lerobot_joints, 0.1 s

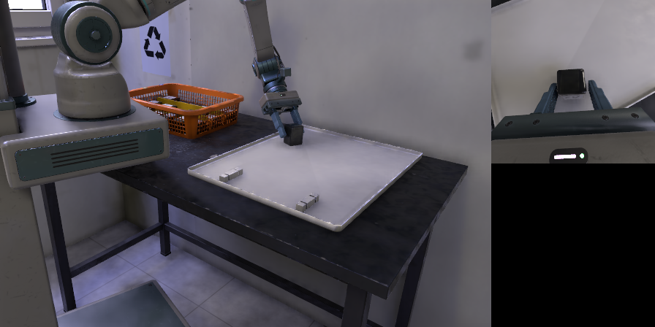R joints 1 58 15 94 -63 66 -27, 575 -59 38, -9 -69 -72, -99 12 0, 51. Torso joints 522. Base. Camera -159 -853 379, 54 75 -38, 82 -58 3
{"j1.pos": 0.9, "j2.pos": 58.1, "j3.pos": 15.1, "j4.pos": 94.1, "j5.pos": -62.9, "j6.pos": 65.9, "j7.pos": -27.0, "grip.pos": 47, "t1.pos": 522.1, "forward.pos": 0.0, "left.pos": 0.0, "turn_left.pos": 0.0}

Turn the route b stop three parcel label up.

{"j1.pos": 0.2, "j2.pos": 58.9, "j3.pos": 14.7, "j4.pos": 93.2, "j5.pos": -62.9, "j6.pos": 67.5, "j7.pos": -27.0, "grip.pos": 47, "t1.pos": 522.1, "forward.pos": 0.1, "left.pos": 0.0, "turn_left.pos": 0.0}
